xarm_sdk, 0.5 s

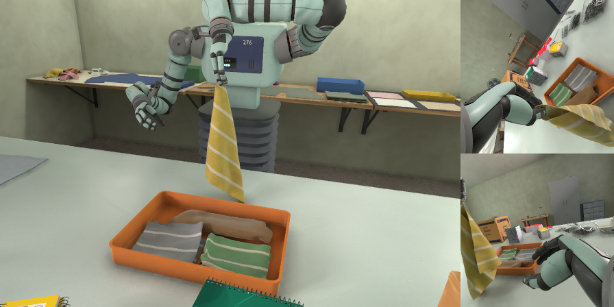R 407 -183 195, 21 84 -49, 98 -17 13, 29, tips 12 19 104, 18 61 105, 3 61 106. L 493 53 360, -3 21 -98, -99 -16 0, 0, tips 16 -41 102, 19 -47 106, 6 -41 103. Base. Camera 1253 263 470, -90 -22 -37, -25 97 3
right.set_servo_cartesian([406.7, -183.5, 194.6, 165.5, -59.3, 93.0])
right.set_gripper_position(311)
right.move_thumb(12.2, 18.6, 104.5)
right.move_index(17.8, 60.6, 105.2)
right.move_middle(3.2, 60.7, 105.6)
left.set_servo_cartesian([493.0, 53.1, 360.0, -179.9, 12.4, -80.5])
left.set_gripper_position(0)
left.move_thumb(16.0, -40.9, 102.0)
left.move_index(18.6, -46.6, 105.5)
left.move_middle(6.1, -40.9, 103.2)
base.move(0.0, 0.0, 0.0)

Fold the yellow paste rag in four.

right.set_servo_cartesian([402.8, -191.1, 168.7, 169.6, -64.1, 82.7])
right.set_gripper_position(312)
right.move_thumb(12.3, 18.4, 104.5)
right.move_index(17.8, 60.7, 105.2)
right.move_middle(3.3, 60.8, 105.5)
left.set_servo_cartesian([487.0, 4.9, 331.1, -180.1, 13.7, -79.5])
left.move_thumb(17.6, -67.8, 84.3)
left.move_index(15.6, -22.4, 92.4)
left.move_middle(4.4, -33.3, 99.1)
